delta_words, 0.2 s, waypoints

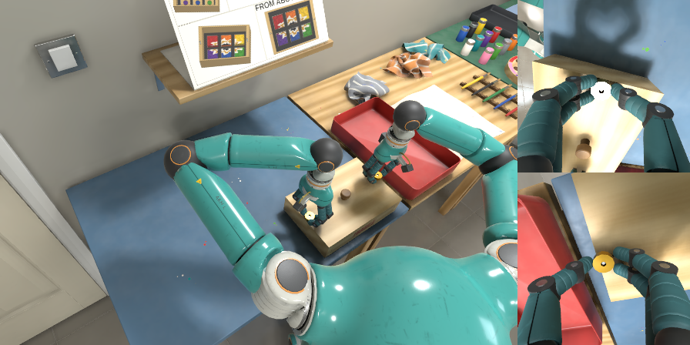R 376 781 629, -1 100 3, -92 0 -40, 24, tips 0 -22 145, 12 20 147, -12 20 146. L 160 777 486, 0 100 -1, -72 0 69, 17, tips 0 16 146, 12 -16 146, -12 -19 146. Base. Camera 862, 3 78 63, 100 -3 0

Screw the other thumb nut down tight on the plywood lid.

R right 0 tipaway 0 close 1t500500501i500501500m500500500 L right 0 close 15t500491497i500505499m500506498 B500500500
